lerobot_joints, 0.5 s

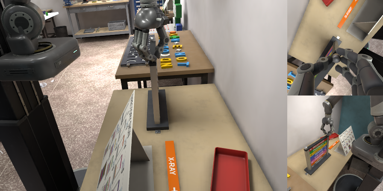R joints -26 15 -13 123 -8 50 139, 479 108 343, 0 0 -100, -79 -62 0, 23, tips 0 -20 174, 30 12 174, 0 26 178, -30 11 174. Torso joints 892. Base. Camera 610 -716 623, -19 86 -48, 98 17 -9
{"j1.pos": -26.5, "j2.pos": 14.9, "j3.pos": -13.3, "j4.pos": 122.8, "j5.pos": -8.0, "j6.pos": 49.5, "j7.pos": 138.9, "grip.pos": 15, "thumb_x.pos": 0.0, "thumb_y.pos": -19.6, "thumb_z.pos": 173.7, "index_x.pos": 30.3, "index_y.pos": 11.7, "index_z.pos": 173.7, "middle_x.pos": 0.0, "middle_y.pos": 26.4, "middle_z.pos": 178.4, "ring_x.pos": -30.3, "ring_y.pos": 11.4, "ring_z.pos": 173.8, "t1.pos": 892.5, "forward.pos": 0.0, "left.pos": 0.0, "turn_left.pos": 0.0}

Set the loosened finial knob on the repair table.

{"j1.pos": -19.3, "j2.pos": 14.5, "j3.pos": -5.7, "j4.pos": 122.9, "j5.pos": -10.6, "j6.pos": 49.8, "j7.pos": 94.6, "grip.pos": 6, "thumb_x.pos": 0.0, "thumb_y.pos": -15.4, "thumb_z.pos": 172.5, "index_x.pos": 30.3, "index_y.pos": 17.1, "index_z.pos": 176.5, "middle_x.pos": 0.0, "middle_y.pos": 14.4, "middle_z.pos": 175.5, "ring_x.pos": -30.3, "ring_y.pos": 16.7, "ring_z.pos": 176.6, "t1.pos": 892.4, "forward.pos": -0.1, "left.pos": 0.0, "turn_left.pos": 0.0}
